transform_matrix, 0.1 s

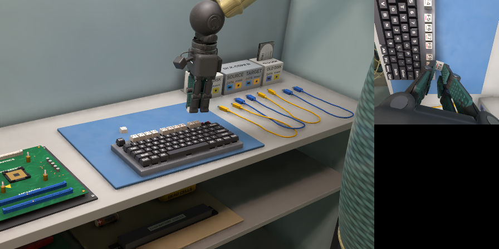R 667 -74 82, 1 1 -100, 88 -47 0, 15. Base. Camera -138 889 616, 59 -68 -43, -73 -68 8
matrix: 0.469 0.883 0.007 0.667 0.883 -0.469 0.007 -0.074 0.010 0.003 -1.000 0.082; gripper: 0.015
base: 0.000 0.000 0.000

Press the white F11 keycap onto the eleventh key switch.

matrix: 0.267 0.964 0.001 0.649 0.964 -0.267 -0.003 -0.089 -0.002 0.002 -1.000 0.071; gripper: 0.008
